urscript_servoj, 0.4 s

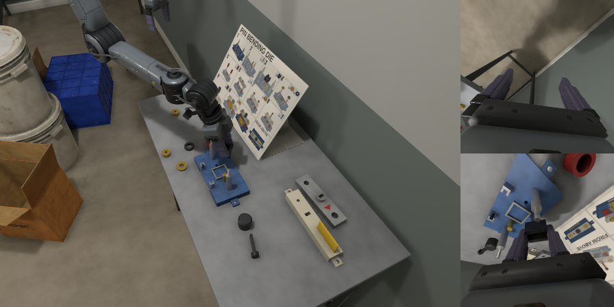R joints 6 1 36 83 -12 -72 -10, 468 -478 101, 30 -7 -95, 24 97 0, 40. L joints -50 9 -7 134 -4 -84 -13, 150 220 153, 0 0 -100, 48 88 0, 94. Torso joints 668. Base. Camera 496 -1112 818, -2 65 -76, 100 2 -1
servoj([0.1119, 0.0156, 0.6204, 1.4508, -0.2084, -1.2559, -0.1770]) # right
rq_move(147) # right
servoj([-0.8711, 0.1646, -0.1278, 2.3452, -0.0623, -1.4642, -0.2270]) # left
rq_move(0) # left
set_torso([0.668])
set_base([0.000, 0.000, 0.0000])

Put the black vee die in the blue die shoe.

servoj([0.0891, 0.0443, 0.5373, 1.4317, 0.0150, -1.2199, -0.0175]) # right
rq_move(174) # right
servoj([-0.8698, 0.1649, -0.1285, 2.3446, -0.0622, -1.4644, -0.2264]) # left
